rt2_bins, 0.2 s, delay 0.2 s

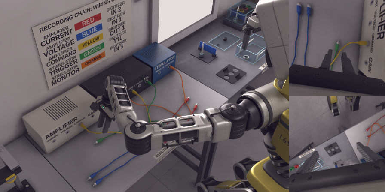R 339 -150 1088, 0 0 -100, 0 100 0, 110. L 411 530 857, -5 34 -94, 99 13 0, 27. Base. Camera -405 785 1821, 64 -35 -69, -48 -88 0

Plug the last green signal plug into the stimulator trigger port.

0 128 128 128 128 128 128 0 127 132 121 128 128 128 205 128 128 128
